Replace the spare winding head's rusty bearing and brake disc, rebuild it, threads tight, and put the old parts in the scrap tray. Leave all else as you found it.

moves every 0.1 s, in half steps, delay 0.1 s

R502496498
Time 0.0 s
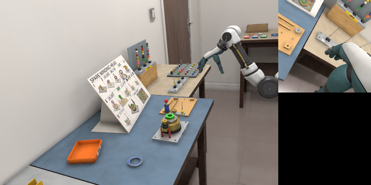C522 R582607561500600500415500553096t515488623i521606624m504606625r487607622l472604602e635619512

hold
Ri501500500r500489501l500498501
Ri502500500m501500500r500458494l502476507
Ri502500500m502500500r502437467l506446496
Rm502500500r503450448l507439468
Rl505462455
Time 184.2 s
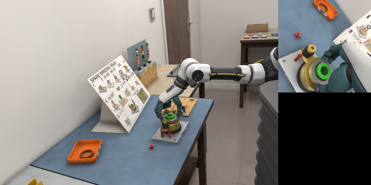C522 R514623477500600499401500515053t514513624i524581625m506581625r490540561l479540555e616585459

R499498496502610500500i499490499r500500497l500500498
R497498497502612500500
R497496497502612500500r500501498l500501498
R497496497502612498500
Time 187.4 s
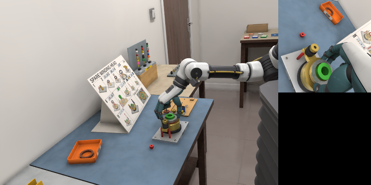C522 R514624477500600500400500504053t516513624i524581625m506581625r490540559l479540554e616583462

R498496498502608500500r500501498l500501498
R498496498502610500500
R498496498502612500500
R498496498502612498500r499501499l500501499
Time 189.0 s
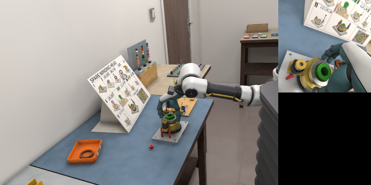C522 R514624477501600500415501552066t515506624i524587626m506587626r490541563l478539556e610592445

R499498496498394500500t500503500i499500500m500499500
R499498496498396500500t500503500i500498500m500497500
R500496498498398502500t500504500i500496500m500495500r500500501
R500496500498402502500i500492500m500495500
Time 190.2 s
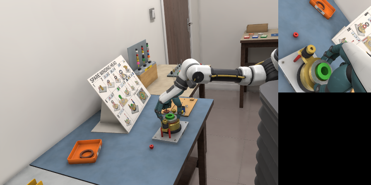C522 R514624477500600499402501520053t514513624i524582625m506581625r490540562l479540556e615586457

R497496497502612500500r500500497l500500498
R497496497502614500500
R497496497502614500500t502518498r500501497l500501498
R497496497502612498500
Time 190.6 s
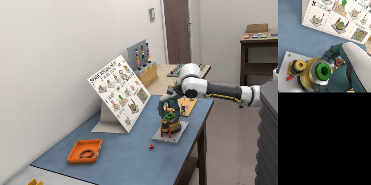C522 R514624477500600499445500584053t514513624i524581625m506580625r490540559l479540553e602596433

R497496497502602498500
R497496497502564500500r499501499l500501498
hold
hold
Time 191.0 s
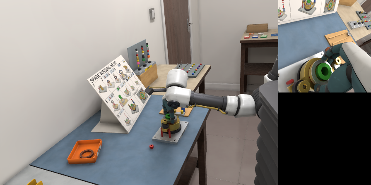C522 R514624477500600500491500600053t513513624i524581625m506580625r490541557l478541551e590595426

Rt504517498m500491499r500501499
R497494497500502498500t502508500i500496500m500496500
Rt499500500i500501500m500501500r500499500
Rt499498500i500502500m500502500r500499501
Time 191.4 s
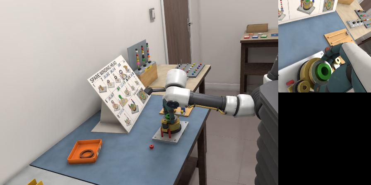C522 R514624476501600500491500600055t513512624i524582625m506581626r490542556l478541551e590595426

R500496498500492500500t500496500i500504500m500504500
R502498498500454500500t501494500i500506500m500506500r500500502l500499502
R502498500500414500500t502495500i500504500r500499506l500498505
R504498499500392500500t502498500m500502500l500499504
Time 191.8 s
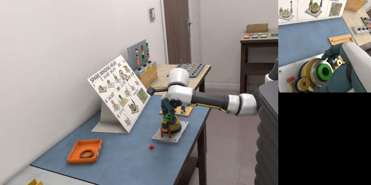C522 R514624476501600500462501593066t514507624i524588625m506587626r490540559l478540553e597596429

R504496499500388502500r500500503
R502496498498388502500r500500502l501500502
R500496498498392500500t500505500i500495500m500495500r500500504l501499504
R500498498498394500500t500502500i500499500m500499500
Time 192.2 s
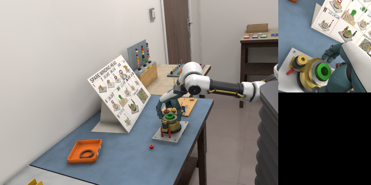C522 R514624477501600500408501539064t515507624i524587625m506586626r490540564l479539557e613590450

R499498496498396500500i500499500m500499500
R500496498498398500500t500505500i500495500m500495500l500500501
R500496498498402500500t500505500i500495500m500495500
R500494500498420500500i500495500m500495500
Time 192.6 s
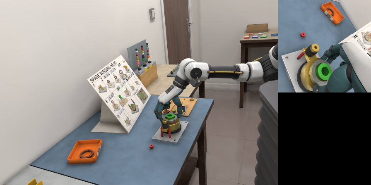C522 R514624477501600501405501468056t515511624i524582625m506582626r490540566l479539559e614578470

R500496498498456500500t500502500i500499500m500498499
R500496498498504500500t500509500i499496500m500495499r500500498l500500499
R502496498500554500500t500516498i499493499m500493498r500500497l501500497
R502498498500584500500t500519497i499492499m500492498
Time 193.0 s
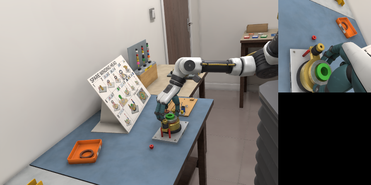C522 R514624477501600500406501466054t515512625i524581625m506581625r490540565l479539558e614577471

R501498496500598502500i499491499m500491498r500500497l501501497
R499496496502602500500i499490499m500490498r500500497l501501497
R499496496502606500500t502517498r500500497
R497496497502610500500r500500497l500500498
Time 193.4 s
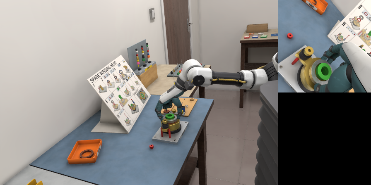C522 R514624477500600499406501535053t514513624i524581625m506581625r490540561l479540555e614589452

R500496498502614500500
R500496498502614498500t503518498r500501497l500500498
R497498497502614498500
R497496497502606498500t502515499i499493500m500493499
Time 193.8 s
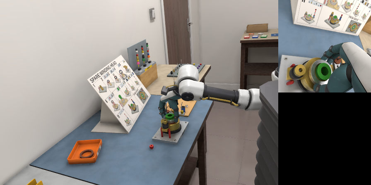C522 R514624477500600499460501592053t515513624i524581625m506581625r490541558l479540552e598596430

R499496496502572500500t501506500i500497500m500497500r500500501
R500496498502534500500t500499500i500501500m500501500l500500501
Rt500497500i500503500m500503500r500499501
R500496498500496498500t501496500i500505500m500505500
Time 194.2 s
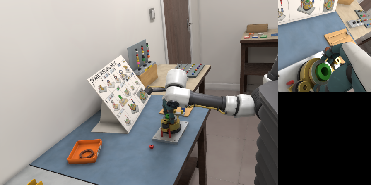C522 R514624477500600500492500600057t514511625i524582625m506583625r490540559l479540553e590595426

R500498498500458498500t501494500i500506500m500506500r500500502l500500503
R502498498500416500500t501496500i500503500m500503500r500500502
R504498499500394500500m501501500r500501504
R502496500500388500500r500500504l500500502
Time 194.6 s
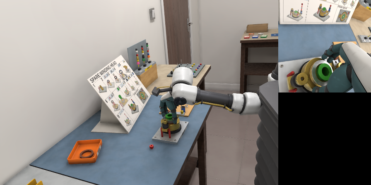C522 R514624477501600500446501584067t515506625i524587625m506587625r490540561l478540556e601596433

R500496498498390502500r500500504
R499496496498390502500t500503500i499497500m500496500r500500503l501499504
R501496496498392500500t500511500i499489500m500489500
R501496496498394500500t500502500i500498500m500497500
